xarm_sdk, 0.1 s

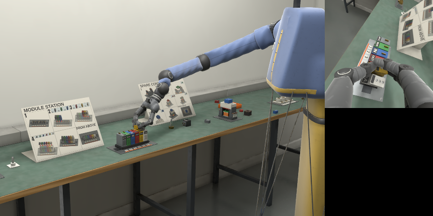R 941 127 119, 51 45 -74, 81 -55 22, 7, tips 0 -17 173, 15 -5 167, -15 32 179. Base. Camera 690 2529 853, 5 -97 -25, -100 -5 1
arm.set_servo_cartesian([941.3, 126.7, 118.7, 163.1, -39.8, 66.7])
arm.set_gripper_position(42)
arm.move_thumb(0.0, -16.9, 173.2)
arm.move_index(15.2, -5.5, 166.6)
arm.move_middle(-15.2, 31.5, 179.4)
base.move(0.0, 0.0, 0.0)

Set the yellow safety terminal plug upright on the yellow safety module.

arm.set_servo_cartesian([939.5, 126.7, 110.1, 163.1, -39.6, 66.7])
arm.set_gripper_position(0)
arm.move_thumb(0.0, 15.1, 155.8)
arm.move_index(15.2, -9.1, 164.5)
arm.move_middle(-15.2, -16.2, 157.2)
base.move(0.0, -0.1, 0.0)
